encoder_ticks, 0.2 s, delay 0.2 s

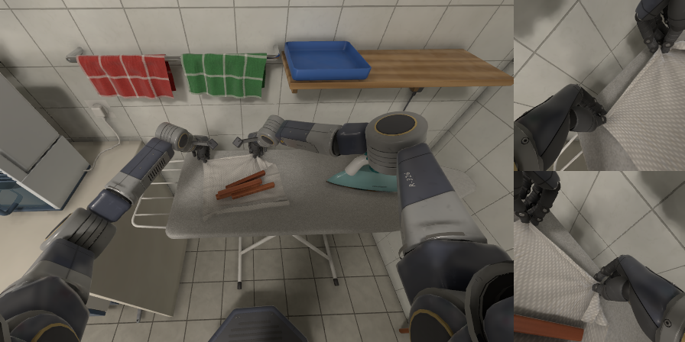R joints 10 84 -114 51 -105 36 -139, 679 -37 911, 1 0 -100, 96 28 1, 0, tips 18 47 124, 25 57 127, 3 44 125, -12 47 122, -28 49 110. L joints 27 58 -64 60 42 -57 13, 670 158 912, 0 0 -100, -97 24 0, 0, tips 15 -41 125, 21 -52 126, 4 -50 126, -13 -47 122, -28 -49 109. Torso joints 638. Base. Camera 112 -5 1494, 64 -4 -77, -7 -100 0
2158,3009,749,2633,856,2453,470,0,18,47,124,25,57,127,3,44,125,-12,47,122,-28,49,110,2353,2706,1318,2736,2521,1402,2201,0,15,-41,125,21,-52,126,4,-50,126,-13,-47,122,-28,-49,109,638,0,0,2048

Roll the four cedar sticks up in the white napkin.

2164,3006,739,2652,835,2447,499,0,19,73,110,19,35,118,5,39,121,-13,47,122,-28,50,110,2363,2689,1312,2751,2507,1405,2206,0,19,-72,110,19,-34,118,5,-42,121,-13,-48,122,-28,-50,109,638,0,0,2048
